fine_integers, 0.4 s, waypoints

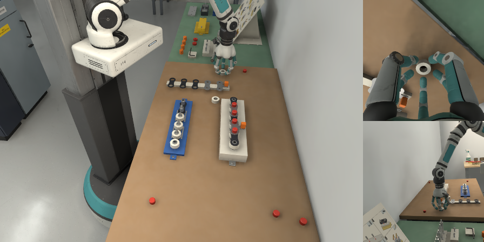R 361 463 875, 0 0 -100, 99 11 0, 47, tips 0 -31 147, 30 -10 146, 18 25 147, -19 25 146, -30 -10 146. Base. Camera 805 -649 1620, -39 61 -69, 85 53 0
36142,46278,87532,20987,23373,-73,4663,0,-3121,14652,3029,-1017,14643,1836,2541,14684,-1873,2518,14625,-2988,-1013,14648,0,0,0

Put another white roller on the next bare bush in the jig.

36238,46263,86608,21093,23287,3,4681,0,-3082,14653,3048,-1034,14636,1839,2483,14595,-1894,2548,14615,-2949,-1012,14643,-21,-34,-1
